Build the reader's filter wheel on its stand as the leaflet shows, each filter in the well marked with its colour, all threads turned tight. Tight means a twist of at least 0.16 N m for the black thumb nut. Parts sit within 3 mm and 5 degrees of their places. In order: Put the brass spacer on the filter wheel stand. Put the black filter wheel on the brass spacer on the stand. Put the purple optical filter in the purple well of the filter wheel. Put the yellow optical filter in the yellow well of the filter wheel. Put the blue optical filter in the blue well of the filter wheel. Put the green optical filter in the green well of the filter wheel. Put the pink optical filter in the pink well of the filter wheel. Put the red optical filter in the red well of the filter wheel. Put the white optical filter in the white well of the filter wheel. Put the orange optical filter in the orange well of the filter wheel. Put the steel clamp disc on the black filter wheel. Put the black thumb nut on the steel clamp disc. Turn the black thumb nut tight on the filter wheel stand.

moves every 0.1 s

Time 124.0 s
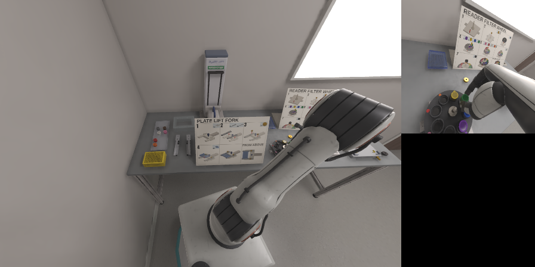C549 R648670383487598512566500575009t523545676i522585678m509564589r485561580l469559572e569544303

hold
R499500499500502500500
R500502498
R500503499500501500500
R499504499
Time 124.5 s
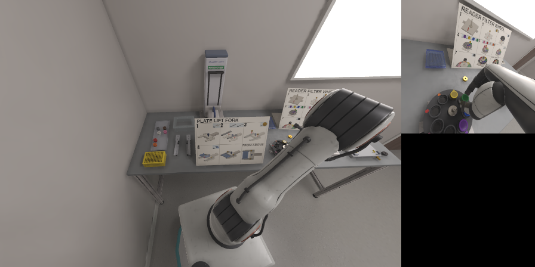C549 R648672382487598512568500573009t523545676i522585678m509564589r485561580l469559572e569544303

R499504500
R499504500
R499504500
R499505499
R499504499t500510498
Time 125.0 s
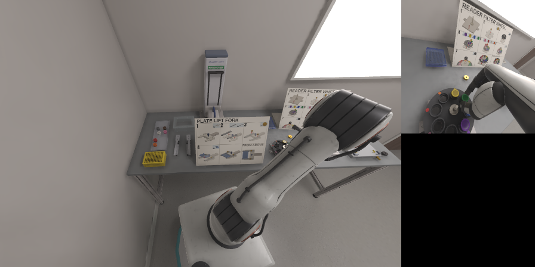C549 R648675382487598512568500573009t523545676i522585678m509564589r485561580l469559572e570545304

R499503500
R499502500
hold
hold
Rt500505499i501494499
Rt500501500i500499500
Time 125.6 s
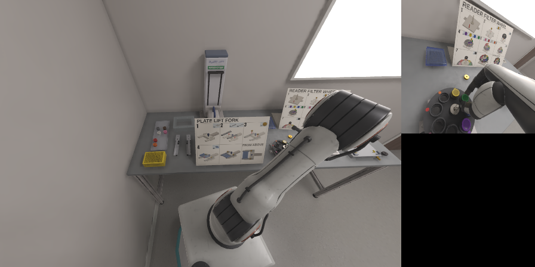C549 R648675382487598512568500573009t522545677i522586678m509564589r485561580l469559572e571546304

R500499499t500499500i500501500
R500498499t500498500i500501500
R499494500t500498500i500502500
R499489500t499497500i499502500
R498481499t499492500i499508499m500500503r500499502l500499502
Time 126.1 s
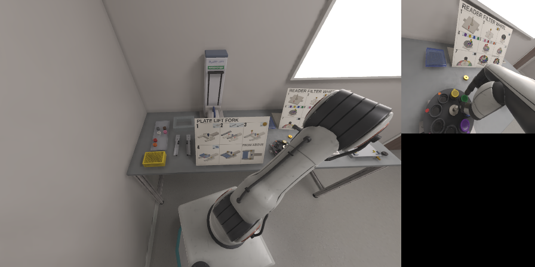C549 R648673382487598512568500573013t523542677i522588679m509564589r485561580l469559572e569545304

R497475499t499494500m500498509r500499505l500499505
R496466499500501499500t499497500m500499506r500498505l500498505
R493458498m499498509r500498509l501497508
R488455497499499499500m499501505
R484455496499498499500m499502505r500501505l501499505
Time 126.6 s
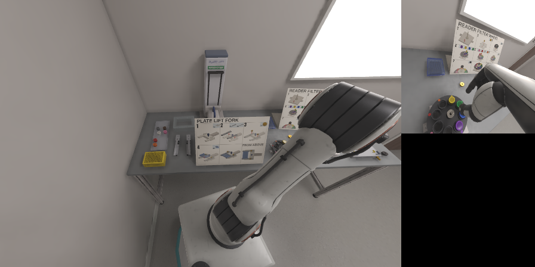C549 R645654382489599513568498573021t522537677i522596678m509562600r486558589l469556581e559537298

R479457495499497499500m500500503r500500503
R475462494498495499500m500500503l501500502
R469466494498493499500
R463469493498491499500m500500502r500499502
R456473492498489499500m500499502
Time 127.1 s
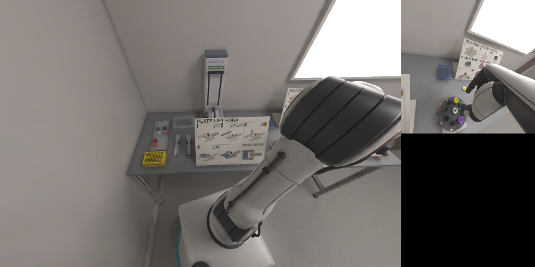C548 R633636378492599510560497580022t521537677i522596678m509563603r486558593l470555584e546533285

R451477491498487499500
R448481492498486500500
R448484494498485500500m500500501
R446486495498484500500
R446487496498484500500
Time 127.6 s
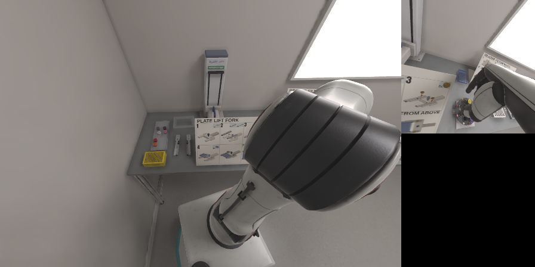C548 R606626374494600505537497593021t521537677i522596678m509561605r486557594l470555584e529530272

R446487498499484501500
R446487500499484501500
R447488501499484501500
R446488503499483501500
R446489505499483501500
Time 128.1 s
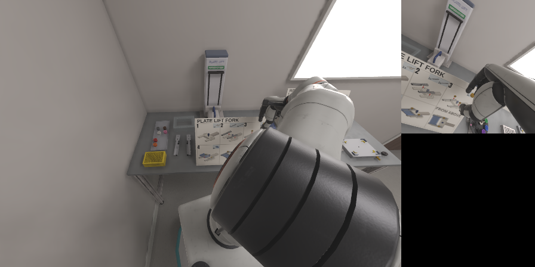C548 R577619374495600502508498600021t521537677i522596678m509562605r486557594l470555584e519532260

R447490506499484502500
R447490507499484502500
R446490508499484501500
R447491509499485501500
R446492510499486502500
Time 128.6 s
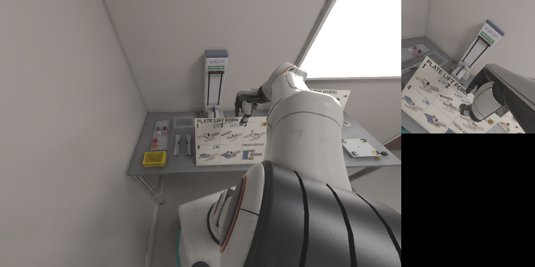C548 R548613377497600499479501598021t521537677i522596678m509562605r486557594l470555584e521533253

R446494512499487502500
R447495512499487501500
R447496513499487501500
R447498513499487501500
R446500515499488501500
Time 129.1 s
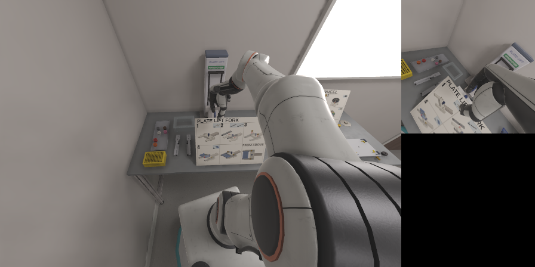C548 R519611384499600495456504590021t521537677i522596678m509562605r486557594l470555584e529532258

R447501515500489501500
R448504516500489501500
R448506516501488502500
R449510517501488502500
R450512518501489502500
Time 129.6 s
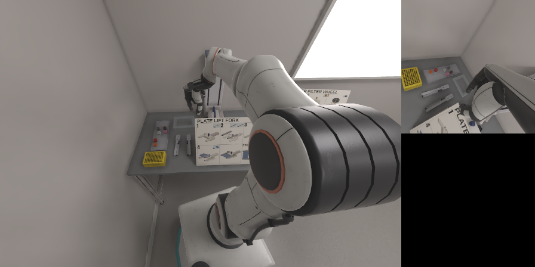C548 R491614392501600493438506578021t521537677i522596678m509562605r486557594l470555584e530530273

R450516519502489502500
R453519519502488503500
R455521519502487503500
R456524520503487502500
R458528520503487502500
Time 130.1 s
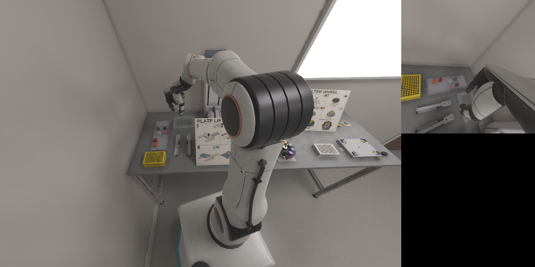C548 R466624403502600495421504562021t521537677i522596678m509562605r486557594l470555584e524533294

R460531520503487503500
R463535519502487503500
R467538517502488502500
R471543515503489502500
R475546513503490502500
